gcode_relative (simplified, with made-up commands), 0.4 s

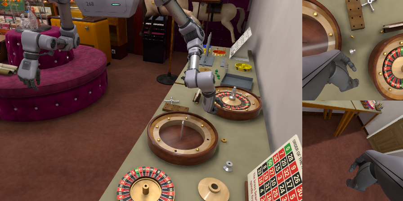R 242 -332 230, -32 -20 -93, 94 4 -33, 10, tips 15 29 124, 22 64 126, 5 44 74, -11 40 66, -27 38 59. L 154 590 122, -25 83 -50, 3 53 85, 11, tips 15 -28 124, 22 -65 126, 5 -44 74, -11 -40 66, -27 -38 59. Base. Camera 1063 326 686, -85 -9 -51, -11 99 2

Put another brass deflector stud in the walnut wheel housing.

T2 G91 G1 X-15.0 Y-13.9 Z-7.5 A-11.2 B6.6 C-9.4 S11.3
